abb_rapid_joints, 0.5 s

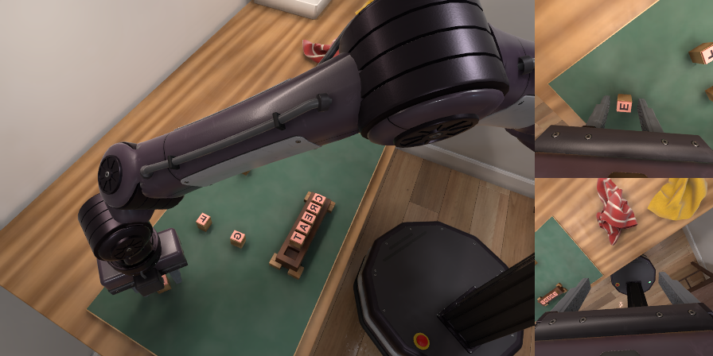R joints 162 -9 -134 83 -28 76 -162, 438 70 342, 0 0 -100, 0 -100 0, 110. L joints -15 118 -47 70 -33 45 -102, 260 746 35, 1 0 -100, -14 -99 0, 44. Torso joints 633. Base. Camera 5 696 604, 49 -31 -82, -53 -85 0
T_ROB_R: MoveAbsJ [162.4,-9.1,-134.3,83.3,-28.2,76.3,-161.5], vmax, fine, tool0;
T_ROB_R: g_MoveTo 110.0;
T_ROB_L: MoveAbsJ [-15.4,118.2,-46.9,69.5,-32.6,44.9,-101.9], vmax, fine, tool0;
T_ROB_L: g_MoveTo 43.8;
Set_torso [632.7];
Set_base [0.0,0.0,0.0];

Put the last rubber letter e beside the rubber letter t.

T_ROB_L: MoveAbsJ [-15.6,118.1,-46.7,69.4,-32.6,45.0,-101.9], vmax, fine, tool0;
T_ROB_L: g_MoveTo 11.8;
Set_base [0.0,-0.1,0.0];
